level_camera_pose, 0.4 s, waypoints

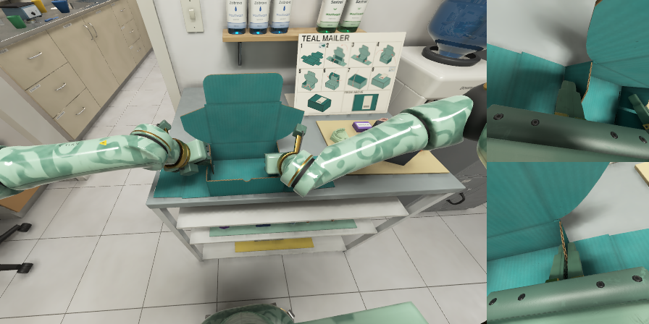R 108 408 367, -6 62 78, 100 1 7, 3. L -113 405 343, 33 79 51, 91 -42 7, 0. Base. Head -8 50. Camera 455, 0 76 65, 100 0 0
R527602342494562578600501507003 L472601336533579551591458507000 B500500500 E500500

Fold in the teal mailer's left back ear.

R528605343496562579600500505004 L483602341517580558596474507000
